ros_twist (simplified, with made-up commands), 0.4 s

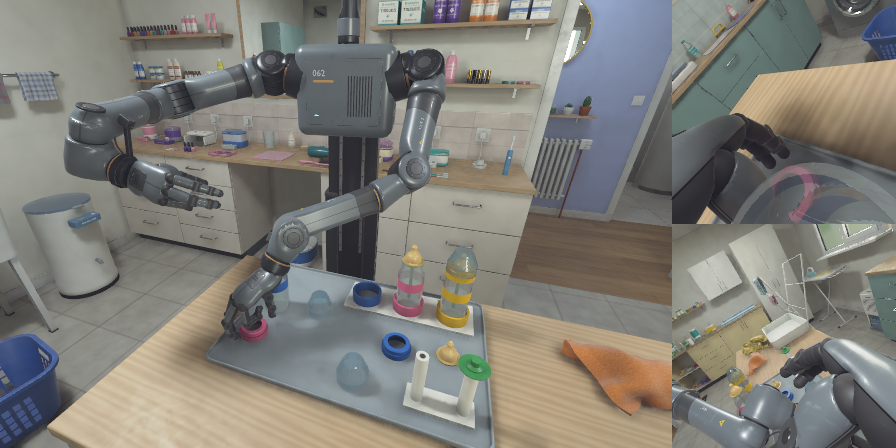R 531 -200 331, -64 64 -43, 71 71 0, 91, tips 17 -7 124, 28 100 125, 6 100 125, -13 40 66. L 572 -116 37, 0 1 -100, -76 65 1, 76, tips 17 0 124, 28 -93 125, 6 -93 125, -13 -40 66. Camera 1073 185 550, -88 -19 -44, -21 98 0

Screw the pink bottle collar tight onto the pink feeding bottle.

right_twist: {linear: {x: 0.000, y: 0.000, z: 0.000}, angular: {x: 0.00, y: 0.00, z: 0.00}}
right_gripper: {position: 0.091}
right_thumb: {thumb_x: 0.000, thumb_y: 0.000, thumb_z: 0.000}
right_index: {index_x: 0.000, index_y: 0.000, index_z: 0.000}
right_middle: {middle_x: 0.000, middle_y: 0.000, middle_z: 0.000}
right_ring: {ring_x: 0.000, ring_y: 0.000, ring_z: 0.000}
left_twist: {linear: {x: 0.002, y: 0.000, z: -0.025}, angular: {x: 0.00, y: 0.00, z: 0.00}}
left_gripper: {position: 0.066}
left_thumb: {thumb_x: 0.000, thumb_y: -0.009, thumb_z: 0.000}
left_index: {index_x: -0.001, index_y: 0.014, index_z: 0.000}
left_middle: {middle_x: 0.000, middle_y: 0.016, middle_z: 0.000}
left_ring: {ring_x: 0.000, ring_y: 0.000, ring_z: 0.000}
